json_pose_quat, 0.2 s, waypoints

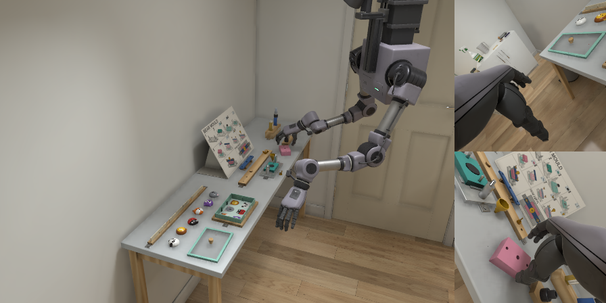R 362 -410 65, 15 -30 -94, 98 -9 19, 77, tips 15 1 124, 25 93 125, 5 93 125, -11 40 66, -27 38 59. L 590 425 118, 2 0 -100, -74 -67 -1, 96, tips 15 12 123, 26 -105 124, 5 -106 125, -16 -106 122, -40 -102 103. Base. Camera 998 1689 1048, -12 -89 -43, -99 14 -2
{"right": {"position": [0.362, -0.410, 0.065], "rotation": [0.164, 0.737, 0.655, -0.042], "gripper": 0.077, "thumb": [0.015, 0.001, 0.124], "index": [0.025, 0.093, 0.125], "middle": [0.005, 0.093, 0.125], "ring": [-0.011, 0.040, 0.066], "little": [-0.027, 0.038, 0.059]}, "left": {"position": [0.590, 0.425, 0.118], "rotation": [0.003, -0.913, 0.407, -0.008], "gripper": 0.096, "thumb": [0.015, 0.012, 0.123], "index": [0.026, -0.105, 0.124], "middle": [0.005, -0.106, 0.125], "ring": [-0.016, -0.106, 0.122], "little": [-0.040, -0.102, 0.103]}, "base": [0.000, 0.000, 0.000]}

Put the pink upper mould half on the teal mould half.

{"right": {"position": [0.363, -0.410, 0.065], "rotation": [0.164, 0.737, 0.654, -0.043], "thumb": [0.014, 0.001, 0.124], "index": [0.024, 0.092, 0.125], "ring": [-0.012, 0.040, 0.066], "little": [-0.028, 0.037, 0.059]}}
